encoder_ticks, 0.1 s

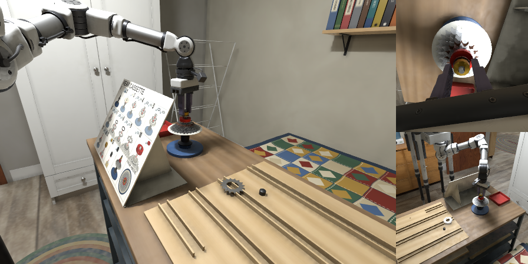R joints -57 110 100 101 72 77 -150, 746 62 166, 0 0 -100, -94 -34 0, 33. Torso joints 686. Base. Camera 345 -548 377, 56 74 -38, 80 -60 3
1404,3298,3191,3198,2867,2919,337,33,686,0,0,2048

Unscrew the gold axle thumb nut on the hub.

1400,3275,3170,3198,2888,2942,620,33,686,0,0,2048
